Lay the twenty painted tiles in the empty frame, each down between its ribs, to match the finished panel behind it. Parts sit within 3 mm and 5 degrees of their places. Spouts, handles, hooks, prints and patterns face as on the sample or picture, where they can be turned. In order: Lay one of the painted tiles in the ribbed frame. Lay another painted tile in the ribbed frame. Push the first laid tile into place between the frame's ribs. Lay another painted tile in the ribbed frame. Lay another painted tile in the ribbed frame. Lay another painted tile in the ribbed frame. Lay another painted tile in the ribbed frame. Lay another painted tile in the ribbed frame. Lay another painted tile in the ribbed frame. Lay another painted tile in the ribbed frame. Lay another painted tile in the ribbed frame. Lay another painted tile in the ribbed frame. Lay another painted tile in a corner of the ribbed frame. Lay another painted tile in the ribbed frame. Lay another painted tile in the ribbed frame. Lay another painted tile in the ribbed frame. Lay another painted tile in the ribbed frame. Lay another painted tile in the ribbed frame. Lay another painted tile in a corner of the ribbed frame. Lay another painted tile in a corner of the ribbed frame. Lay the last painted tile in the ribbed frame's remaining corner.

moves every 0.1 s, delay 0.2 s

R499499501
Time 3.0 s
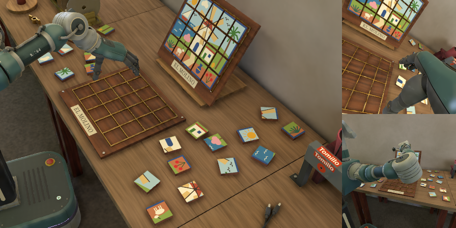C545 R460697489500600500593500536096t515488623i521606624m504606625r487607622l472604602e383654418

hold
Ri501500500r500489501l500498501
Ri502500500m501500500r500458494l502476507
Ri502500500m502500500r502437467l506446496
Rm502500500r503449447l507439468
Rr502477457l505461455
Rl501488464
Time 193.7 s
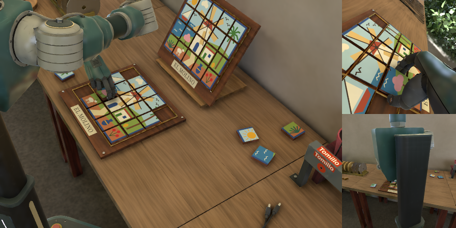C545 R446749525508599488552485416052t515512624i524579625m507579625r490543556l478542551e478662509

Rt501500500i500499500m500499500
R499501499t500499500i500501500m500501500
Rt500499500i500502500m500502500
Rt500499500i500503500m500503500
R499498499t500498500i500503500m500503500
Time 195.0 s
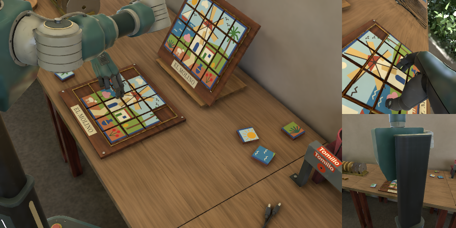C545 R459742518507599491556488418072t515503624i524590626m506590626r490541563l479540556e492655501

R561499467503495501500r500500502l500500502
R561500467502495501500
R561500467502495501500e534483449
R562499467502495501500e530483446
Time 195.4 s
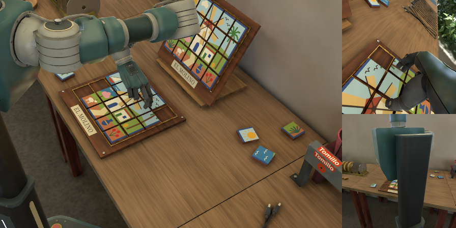C545 R483742505504600495562493422072t515503624i524590626m506590626r490540566l478539559e511648482

R561499467502495501500e526490440
R561499467502495501500e522495434
R562500467502495500500e516499433
R562499467501495500500e510499437
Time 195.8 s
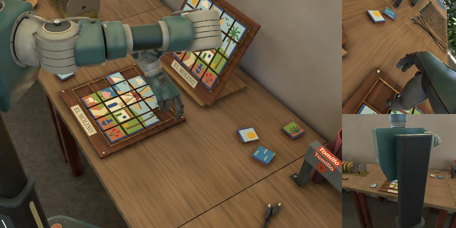C545 R508742492502600497567497426072t515503624i524590626m506590626r490540566l478539559e521644458

R562499467501495500500e505496443
R562499468501495500500e501496447
R562499468502495500500
R562499467501495500500
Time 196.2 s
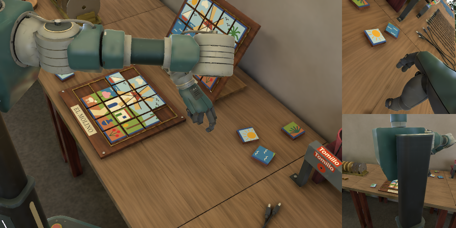C545 R533742478500600499572499431072t515503624i524590626m506590626r490540566l478539559e524642434

R562499467501495499500
R561499468501495499500
R557502469501495499500
R553506472501496499500
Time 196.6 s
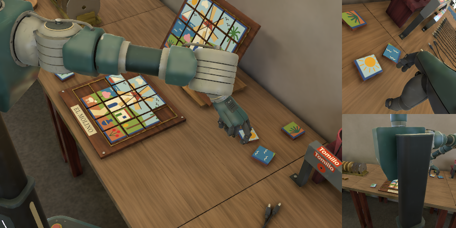C545 R558742465500600500577500436072t515503624i524590626m506590626r490540566l478539559e522640420

R540511479500497499500
R527513486500498499500
R512509494
hold
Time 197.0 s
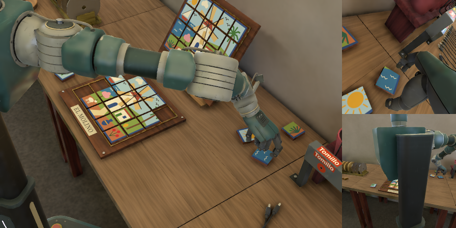C545 R575746455500600500579500439072t515503624i524590626m506590626r490540566l478539559e522641419

hold
R497499499500500500500
hold
hold
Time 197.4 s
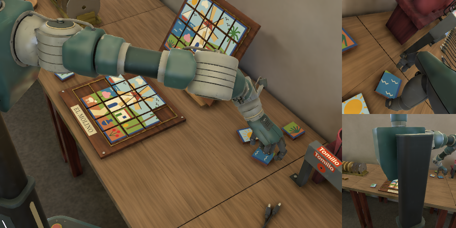C545 R576746455500600500580500440072t515503624i524590626m506590626r490540566l478539559e522641419

R499511500
R498521500
R498523500500499500500
R498515500
R499507499
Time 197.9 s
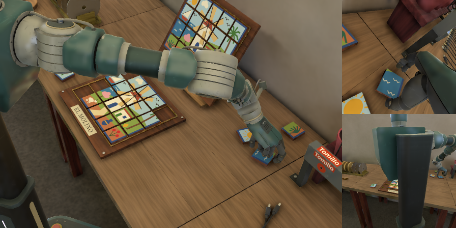C545 R576752455500600500580500440072t515503624i524590626m506590626r490540566l478539559e523643424

hold
R498502499
hold
hold
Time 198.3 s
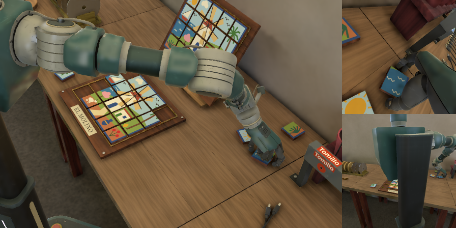C545 R576754455501600499580499440071t515503624i524590626m506589625r490540566l478539559e523644425

R498500499t500505500i500495500m500494501
R498498499t500511500i500489500m500489501
R498497499t500512500i500489500m500488501
Rt500501500i499500500m500499500
Rt500504500i499499500m500499499r500500499l501500499
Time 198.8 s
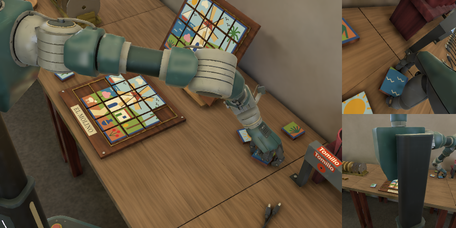C545 R576754455500600499580499440055t515511625i524581626m506581626r490540566l478539559e523644424

R498497500t500510499i499497499m500497498r500500497l501500497
R498489500t500513499i500493500m500494499
R497480500500501500500m500494499r500500497
R490472504500504500500t501513498i500492499m500492499r500500497l500500498
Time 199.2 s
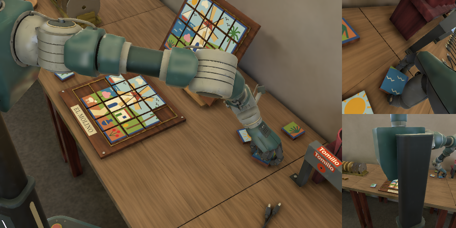C545 R576753455500600500580500440053t515513624i523582625m506581625r490540564l479539557e523643423

R479470511500508500500l500500498
R463476521500514500500r500500497l501501498
R449485528500519501500r500500497l501501498
R441493534500522501500
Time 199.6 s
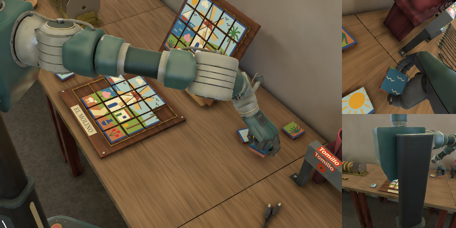C545 R569742459500600500573500432053t515513624i524580625m506580625r491540561l479540555e522640419

R438498535500524501500t501514499i499494500r499501497l500500498
R437500535499525501500
R436500535499525501500e502508543
R436500536500525501500r500501499l500501499
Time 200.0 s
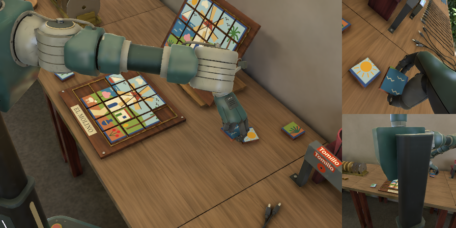C545 R546741473500600500548500413053t515513624i524581625m506580625r490541558l479540552e524643430

R436500536500525501500
R436500535500525501500
R436500535500525501500r500501499l500501499
R436500535500525501500
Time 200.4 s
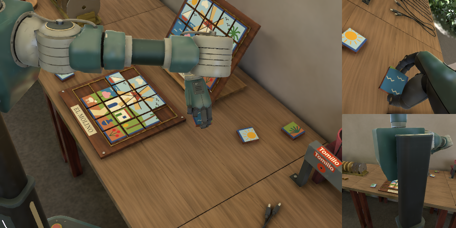C545 R522741488501600500517500401053t515513624i523581625m506580625r490542557l478541551e523647447

R436500535499525502500e489511539
R437500535500525502500e487511539
R437499536500525501500
R436500536500525501500
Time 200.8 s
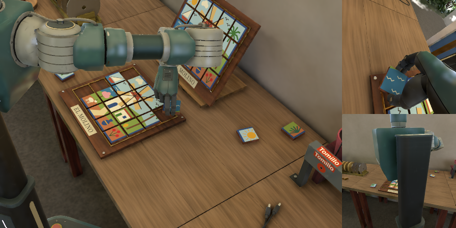C545 R498741502500600500484500401053t515513624i523581625m506580625r490542556l478542551e519652463

R436500536500525501500
R437500535502525500500
R436499534504525499500
R436499534505525498500
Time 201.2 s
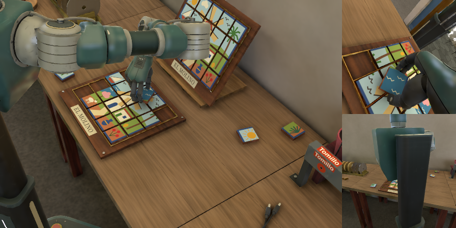C545 R473741517501600500452501412053t516513624i523581625m506580625r490542556l478542551e512657476

R436500534504525497500
R439503534504524497500
R444507531504522497500e475508527
R456512524504517497500
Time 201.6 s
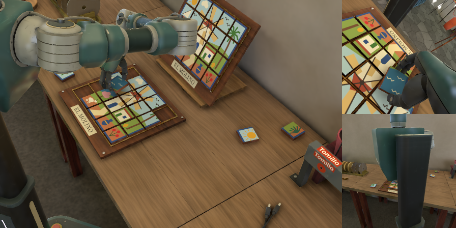C545 R449741531507600505426508433053t516513624i523581625m506580625r490542556l478542551e504661487

R470514515504512496500
R484511507
hold
R499500500501501500500
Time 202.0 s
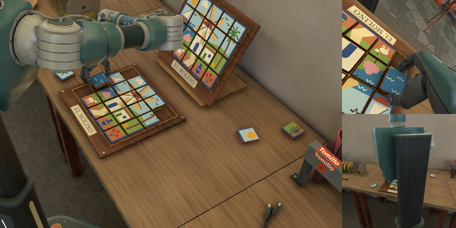C545 R437746538513599507416515447052t516513624i523581625m506580625r490542556l478542551e497664493

hold
hold
R498500500
R498501500500499500500
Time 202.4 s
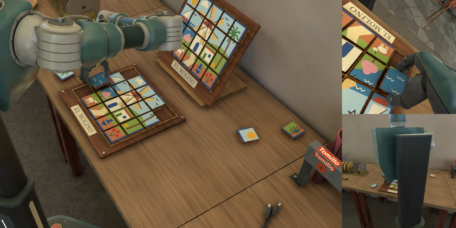C545 R437746538513599508416515448053t516513624i523581625m506580625r490542556l478542551e497664493

R497503499
R498505498500499500500
R498507498
R498507499
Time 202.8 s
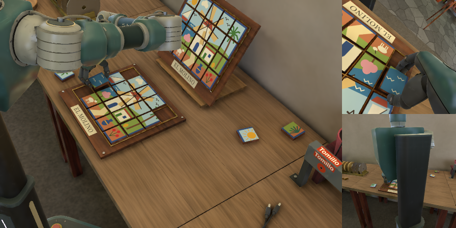C545 R436747538512599508416515447052t516513624i523581625m506580625r490542556l478542551e496664494

R498506499
hold
R499501499
hold
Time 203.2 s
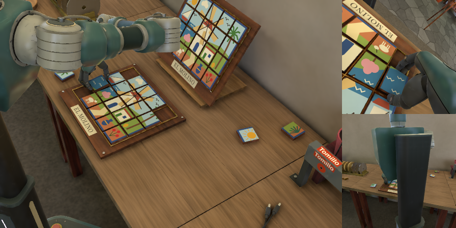C545 R436750538512599508416515447053t516513624i523581625m506580625r490542556l478542551e496666494

hold
R499500500t500507500i500497500m500497500
R499501500500499500500t500501500i500501500m500499500
Rt500499500m500501500
Rt500499500i500502500m500502500
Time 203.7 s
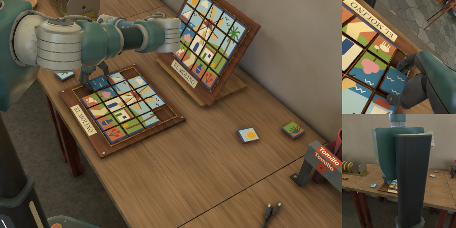C545 R436750538512599508416515447053t515512625i524581626m506581625r490542556l478542551e496666494

Rt500498500i500502500m500502500
R499498499t500498500i500503500m500503500
R499493499t500492500i500507500m500507500r500500503l500498503
R500487498t500493500r500499504
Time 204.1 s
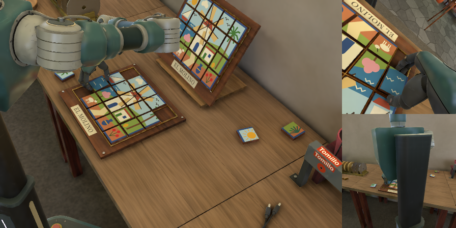C545 R436750538512599508417515446058t515510625i524583626m506583625r490542556l478542551e495666494

R507483493500497500500t500495500r500498507l501498506
R517482485499494500500l500500504
R532485475499489501500m500501500r500500504l500500502
R544490467499486502500r500500502l500500502
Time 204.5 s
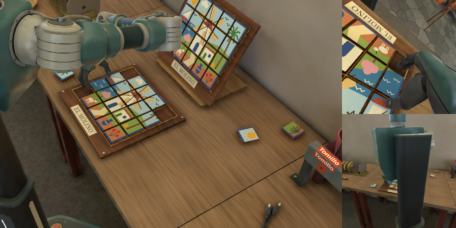C545 R438745537512599508418514444071t515503625i524589626m506589625r490541562l478540555e499663491

R552497462498483502500r500500502
R555499462498482501500t500501500
R556500463498481501500r500500502l500500501
R557500464498482501500r500500501
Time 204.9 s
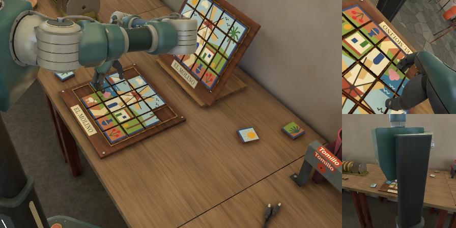C545 R456742523507599508430511429072t515503625i524590626m507590625r490540565l478540558e511659478

R557501465497482500500e518486468
R559501467497482500500l501499501
R559500469498481500500
R560500469498481500500
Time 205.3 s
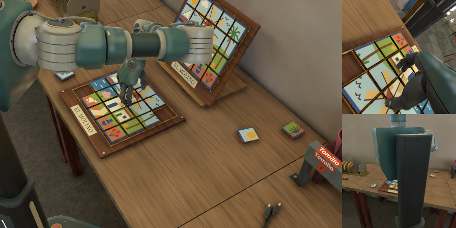C545 R479742509503600507450507414071t515504625i524590626m507590625r490540566l478540559e518654465

R561500471498481499500
R562500473498482499500
R562500475499482499500
R563500476499481499500
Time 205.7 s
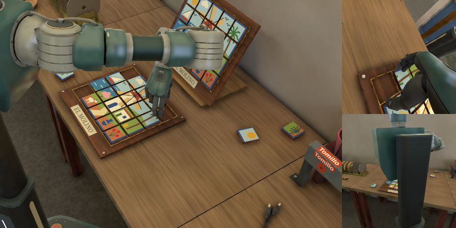C545 R503742496501600504474504404071t515504625i524590626m507590625r490540566l479539559e522650453

R564500477499481499500e504490483
R564500479499481499500
R564499481499482498500
R565499483499482498500
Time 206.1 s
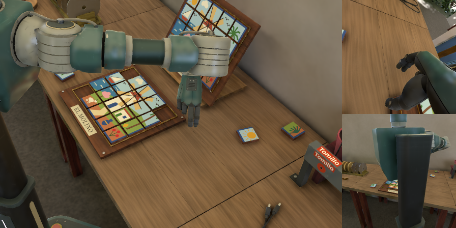C545 R528742486499600502499502400071t515504625i524590626m507590625r490540566l479539559e523646445

R565500484499481498500
R566500485500481498500
R566500487500481498500
R566500489500481498500
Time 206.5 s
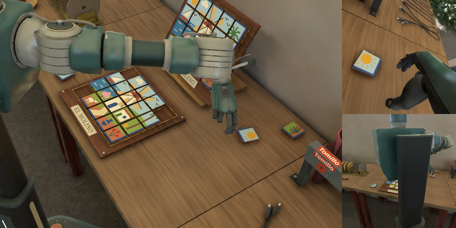C545 R554742479499600500524501403071t515504625i524590626m507590625r490540566l479539559e524646441

R563502491500482498500
R558505493501484498500
R544509496501487499500
R529511498501491499500
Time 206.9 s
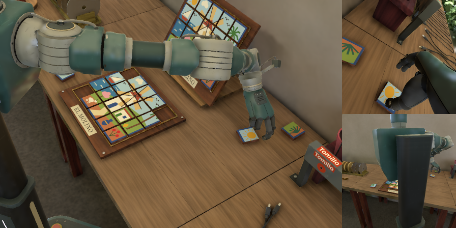C545 R580743474499600499547500412071t515504625i524590626m507590625r490540566l479539559e523649444

R514508500501495498500
hold
hold
hold
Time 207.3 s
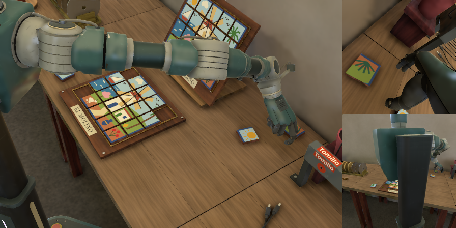C545 R591746473500600500556500417071t515504625i524590626m507590625r490540566l479539560e522653448

R498499500500500500500
hold
hold
R502499499501500497500
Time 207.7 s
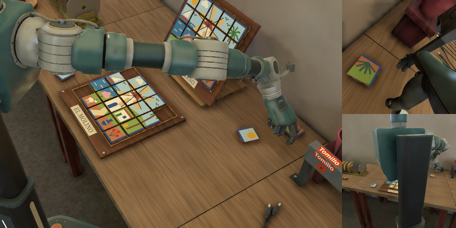C545 R591746473500600500556500417071t515504625i524590626m507590625r490540566l479539560e522653448

R508498498501500494500
R517498497502501489500e497504508
R524499498504501486500
R528499498504500483500
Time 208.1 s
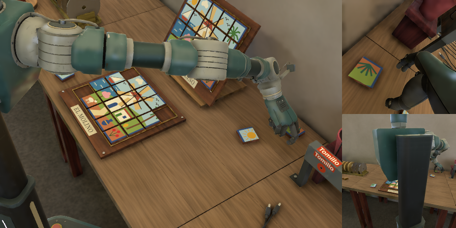C545 R594746473505600501556498417071t515504625i524590626m507590625r490540566l479539560e522653449

R527501497504500484500
R521504497503500487500
R513508497502500490500
R505511498501500494500
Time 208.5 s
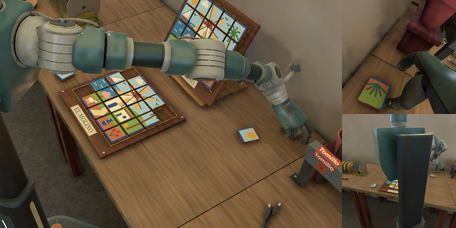C545 R606747472526596506555491417071t515504625i524590626m507590625r490540566l479539560e520658452

R500510498
R494506496
R488505494
R481504489t497500500
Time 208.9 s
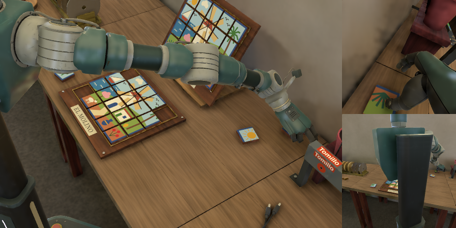C545 R610750472533594508554488417072t516503625i524590626m507590625r490540566l479539560e518662455

R474503485t493500500
R469502482t490500500
R470502482t489500499
R476502486t488500499
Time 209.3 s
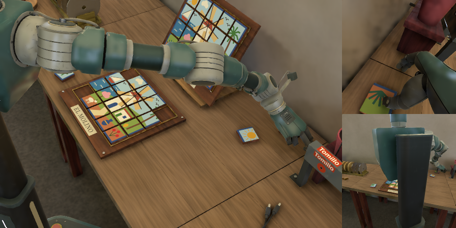C545 R603750468533594509554489416071t522504625i524590626m507590625r490540566l479539560e522654445

R482501490t489500499
R489496494t490500499
R494490498498500502500t491501500
R496487508496500509500
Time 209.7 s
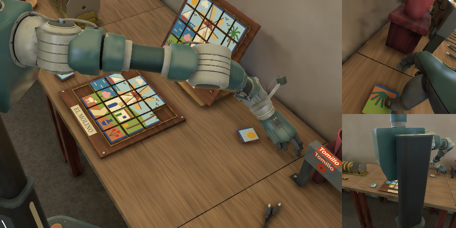C545 R595750463533594509554489417071t515504624i524590626m507590625r490540566l479539560e523650437

R494487519495499517500t504500501
R493492527495499522500t506500501
R493497525495499522500t506499500
R494500517497500515500t503500500
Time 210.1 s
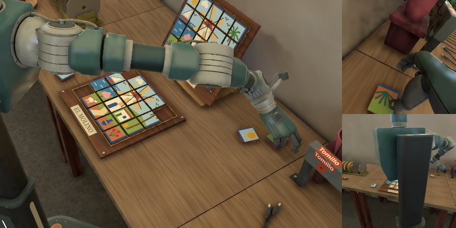C545 R593746467517598504556493417071t510504624i524590626m507590625r490540566l479539560e523649442

hold
hold
hold
hold
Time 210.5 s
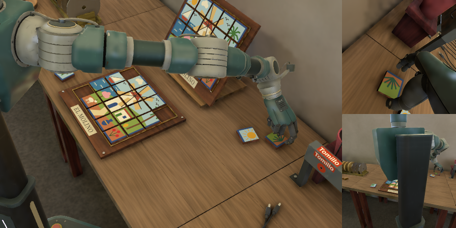C545 R591747473500600500556500417071t515504624i524590626m507590625r490540566l479539560e522652449

hold
hold
R498498499
hold
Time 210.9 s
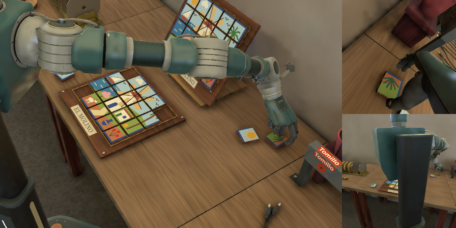C545 R591746473500600500556500417071t515504624i524590626m507590625r490540566l479539560e522652449

R498497499
hold
hold
hold
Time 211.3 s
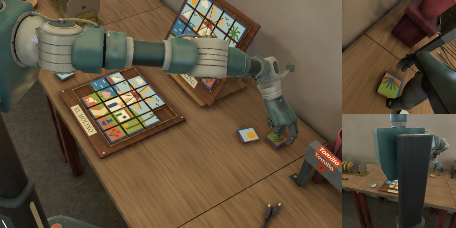C545 R591746473500600500556500417071t515504624i524590626m507590625r490540566l479539560e522652449

R496504498
R495509498
R495514498
R497516499500500500500
R497515498
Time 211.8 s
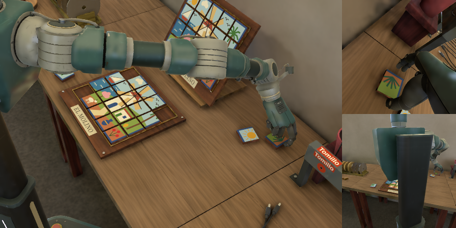C545 R590749473500600500556500417071t515504624i524590626m507590625r490540566l479539560e522654449

R498511499
R498505499
hold
hold
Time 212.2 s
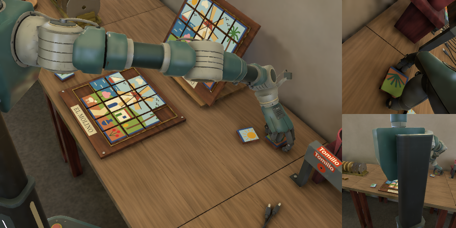C545 R590754472500600500556500417071t515504624i524590626m506590625r490540566l479539560e520658452

R498499499t500502500i500498500m500497501
R498496500t500508500i500492500m500492501
Rt500511500i500489500m500488501
Rt500511500i500490500m500489500
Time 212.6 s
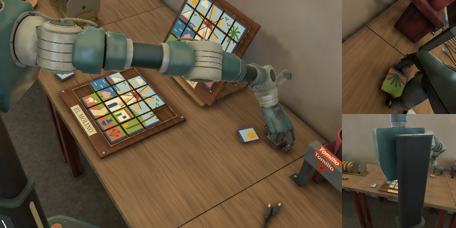C545 R590754472500600500556500417066t515506625i524587626m506587625r490540566l479539560e520657452

Rt500503500i500499500m500498499
R497496499t501508500i500499500m500498499r500500498l500501498
R498488499t501513499i500497500m500496499r500500497l501500497
R496479499500501500500i499495500
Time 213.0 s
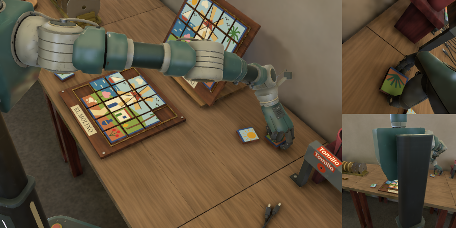C545 R590753473500600500556500417055t515511625i524581626m507581625r490540566l479539559e521657452

R488472502500503500500t500513498i499492499m500492498r500500497l501500497
R476470506500506500500r500500497
R459475513500511500500l500500498e504481490
R445484517500515501500r500500497l500500498e502485497
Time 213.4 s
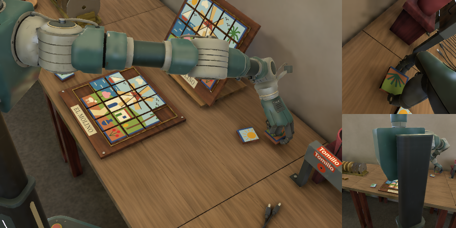C545 R586744474500600500552500415053t515513624i523580625m507581625r491540562l479539555e523649446

R435493521499517501500
R432497522499518501500m499493499r499500497l500501498
R430499522500519501500
R430499521500519501500
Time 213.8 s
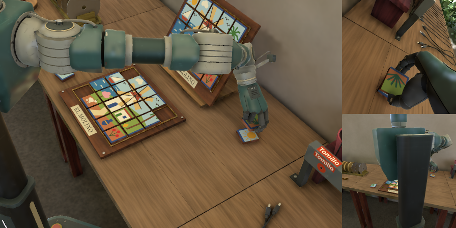C545 R563740482501600500533500406053t515512624i523580625m507580625r490540559l479540553e523645445

R430500521500519502500r500501499l500501499
R430500522500519502500
R430500522500519501500
R430500522499519501500r500501499l500501499e494507525
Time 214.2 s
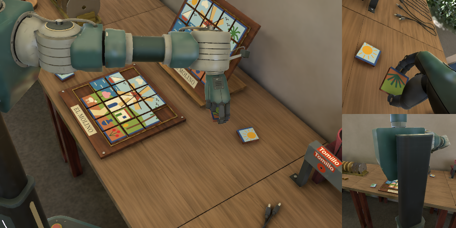C545 R537740491501600500508500400053t515512624i523580625m506580625r490541557l478541552e523646450

R430500522499519502500e493507526
R430500522500519502500e493507524
R430500522500519501500r500501499e492509523
R430499522500519501500e490510526
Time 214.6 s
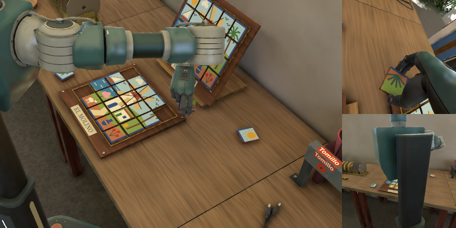C545 R510740500500600500483500402053t515512624i523580625m506580625r490542556l478542551e520649459

R430499523500519501500
R430500522500519501500
R430500522500520501500
R430500522500520501500
